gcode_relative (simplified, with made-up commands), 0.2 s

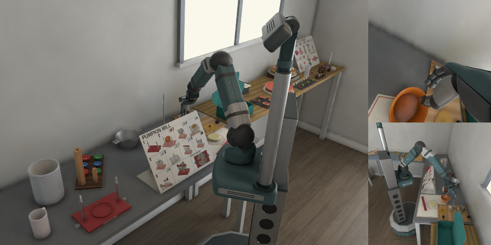R 403 -449 85, -13 17 -98, 57 -79 -22, 30, tips 15 24 124, 24 69 125, 7 69 125. Base. Camera 5 1279 1039, 20 -85 -48, -97 -24 2

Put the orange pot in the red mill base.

G91 G1 X0.2 Y0.6 Z-16.2 A0.0 B0.0 C0.0 S29.6
